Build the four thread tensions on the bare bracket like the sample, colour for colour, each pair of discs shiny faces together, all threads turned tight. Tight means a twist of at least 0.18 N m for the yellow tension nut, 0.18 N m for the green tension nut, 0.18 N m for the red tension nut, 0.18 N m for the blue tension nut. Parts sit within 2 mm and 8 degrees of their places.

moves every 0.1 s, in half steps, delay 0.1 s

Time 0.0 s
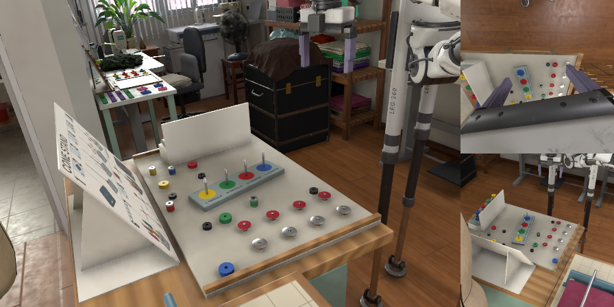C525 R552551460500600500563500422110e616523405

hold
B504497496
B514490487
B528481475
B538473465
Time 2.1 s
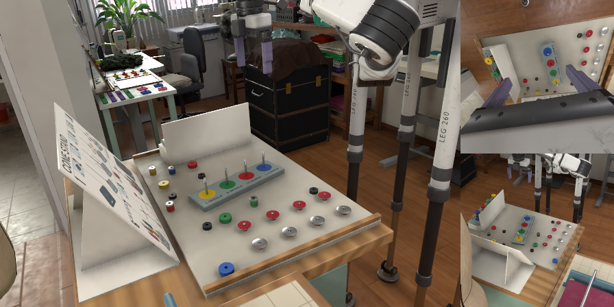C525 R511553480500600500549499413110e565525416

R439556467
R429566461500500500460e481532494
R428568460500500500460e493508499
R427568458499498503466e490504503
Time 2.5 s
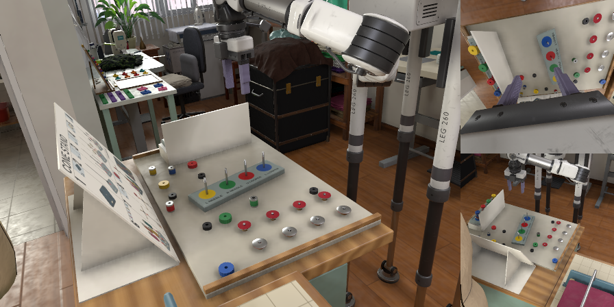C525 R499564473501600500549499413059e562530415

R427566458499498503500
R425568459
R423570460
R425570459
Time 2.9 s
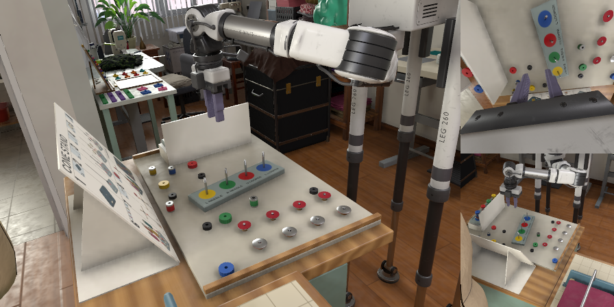C525 R484578465501600500550500413033e558534415

R426568461
R425568459
R425568459
R425568459
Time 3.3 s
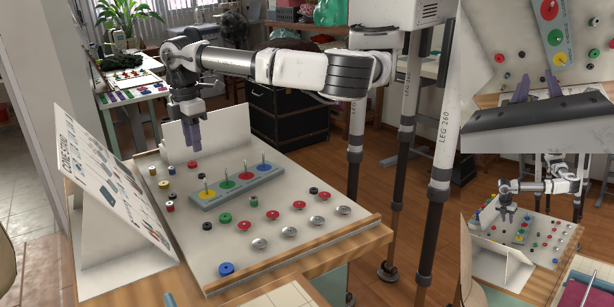C525 R468593456501600500550500413033e550542417

R429566461
R439562467499498503500
R455554477
R474542487
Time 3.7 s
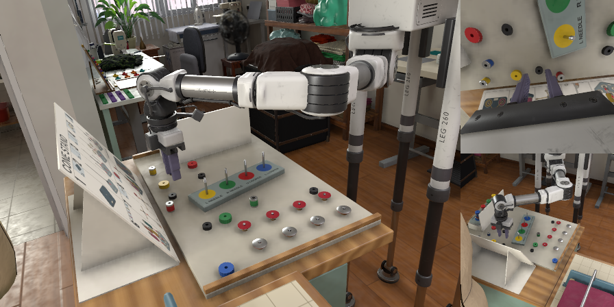C525 R455606448501600500550500414033e541550421

R491530496
R499514498500500500500
hold
R500500500
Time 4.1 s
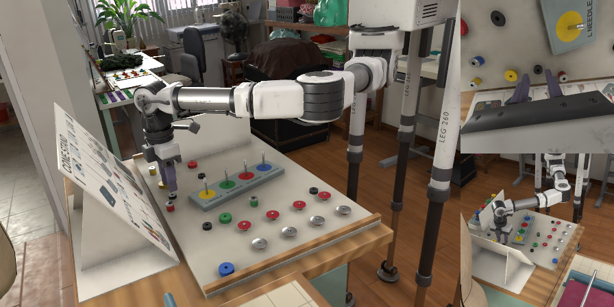C525 R453612447500600500551500414033e539554422

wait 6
R502508499
R502518499
R502526499
R501530497
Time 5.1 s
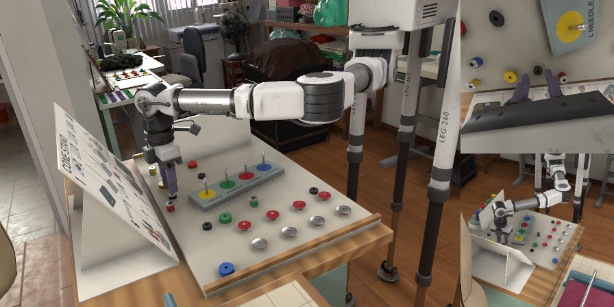C525 R453613447500600500551500414033e539554422

R501526497
R502516499
R500506500
R500502500
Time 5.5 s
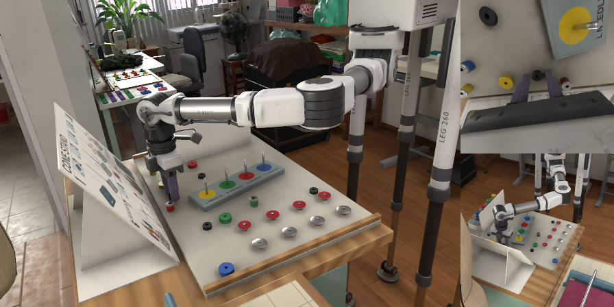C525 R454619447500600500551500414033e539557421

hold
hold
R500500500500500500468
hold
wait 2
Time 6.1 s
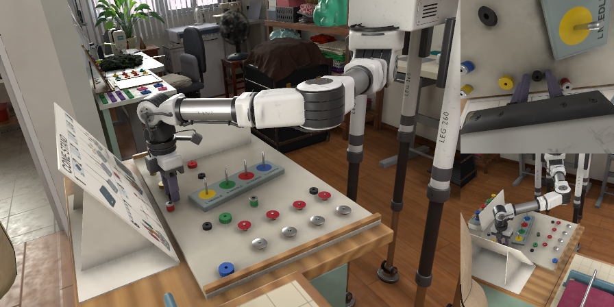C525 R454619447500600500551500414033e539557421

hold
hold
hold
hold
R504482498
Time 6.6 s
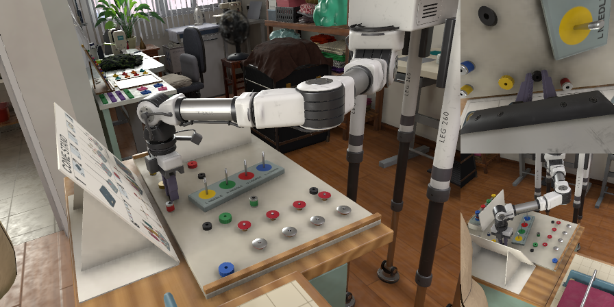C525 R454619447500600500551500414019e539557421

R510464497
R535442490500496500500
R561430483500494500500
R579430477500494500500
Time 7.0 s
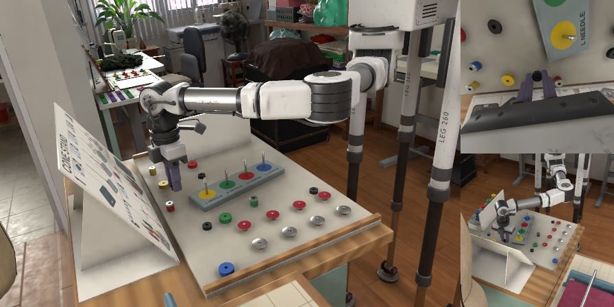C525 R459610445500600500552500415019e542553420

R582438478500494500500
R570456482501494497500
R551474486501496497500
R527498492
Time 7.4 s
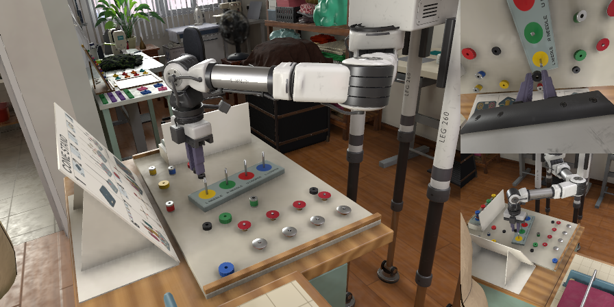C525 R474599441500600500556500417019e557546412

R510514497
R502516499
hold
hold
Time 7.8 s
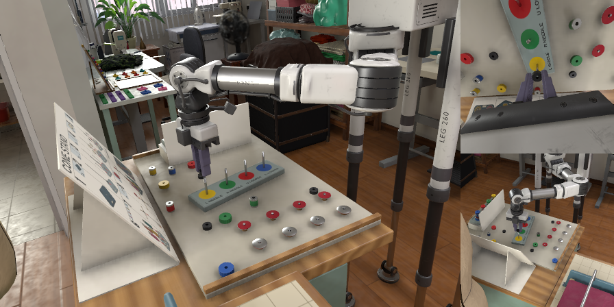C525 R476600441501600500556499417019e560547411

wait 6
R500506500
R503512501
R503518501
R500516500
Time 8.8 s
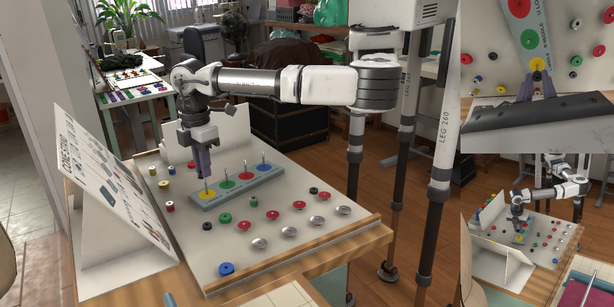C525 R477602441501600500556499417019e561548411

R500510500
R500504500
hold
hold
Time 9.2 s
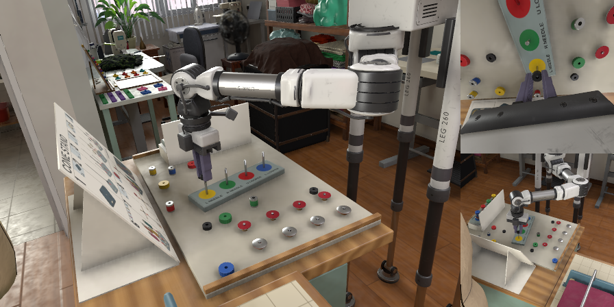C525 R477604441501600500556499417019e561548411

R500512500
R500524500
R500536500
R500540500
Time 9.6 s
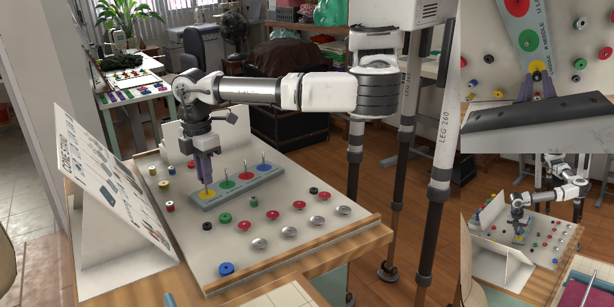C525 R477607441501600500556499417019e561550411

R500536500
R500524500
R500514500
R500510500500498500513
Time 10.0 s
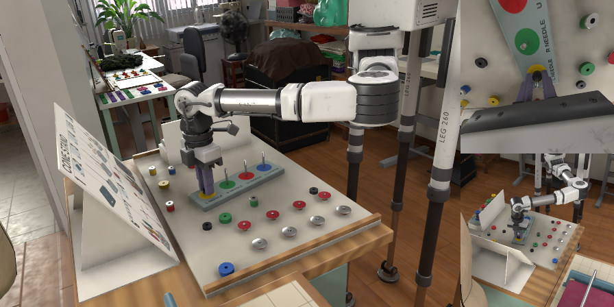C525 R477614441501600500556499417019e561553410

R500506500
hold
hold
hold
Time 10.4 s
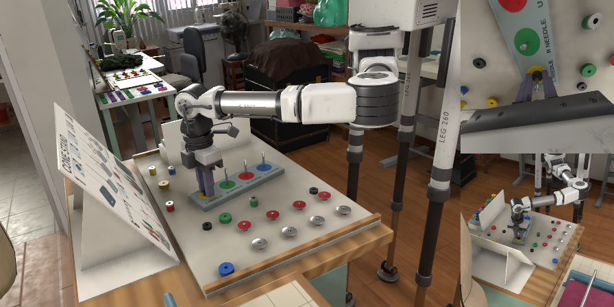C525 R477615441501600500556499417028e560554410

hold
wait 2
R500484500
R499462498
R501438493
